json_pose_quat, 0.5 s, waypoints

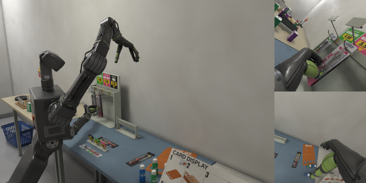R 440 -118 651, 0 0 -100, 100 0 0, 96, tips 15 -12 123, 21 106 124, 4 106 125, -13 107 122, -28 104 102. L 492 626 149, 96 28 3, 28 -96 -10, 17, tips 15 -30 125, 21 -63 125, 4 -61 126, -12 -59 122, -27 -58 109. Base. Camera -167 -1473 863, 43 86 -26, 89 -45 -1
{"right": {"position": [0.440, -0.118, 0.651], "rotation": [0.001, -0.708, -0.707, 0.001], "gripper": 0.096, "thumb": [0.015, -0.012, 0.123], "index": [0.021, 0.106, 0.124], "middle": [0.004, 0.106, 0.125], "ring": [-0.013, 0.107, 0.122], "little": [-0.028, 0.104, 0.102]}, "left": {"position": [0.492, 0.626, 0.149], "rotation": [0.136, -0.692, -0.064, -0.706], "gripper": 0.017, "thumb": [0.015, -0.030, 0.125], "index": [0.021, -0.063, 0.125], "middle": [0.004, -0.061, 0.126], "ring": [-0.012, -0.059, 0.122], "little": [-0.027, -0.058, 0.109]}, "base": [0.000, 0.000, 0.000]}

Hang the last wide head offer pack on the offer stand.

{"right": {"position": [0.440, -0.119, 0.651]}, "left": {"position": [0.492, 0.627, 0.145], "gripper": 0.014, "thumb": [0.015, -0.031, 0.125], "index": [0.021, -0.062, 0.125], "middle": [0.004, -0.060, 0.125], "ring": [-0.013, -0.057, 0.121], "little": [-0.027, -0.059, 0.109]}}
